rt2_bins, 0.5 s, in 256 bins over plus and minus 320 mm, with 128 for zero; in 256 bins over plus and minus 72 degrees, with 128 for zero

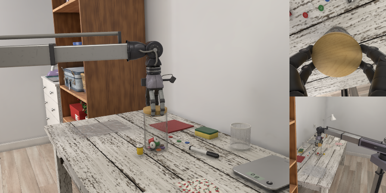R 479 -861 172, 0 0 -100, -90 -44 0, 87, tips 19 -53 147, 18 49 146, -18 49 146, -18 -52 146. Camera -626 -1162 458, 94 29 -20, 29 -96 -4

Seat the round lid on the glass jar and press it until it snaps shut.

0 129 127 127 128 128 128 75 128 119 128 128 143 130 128 142 130 128 112 130
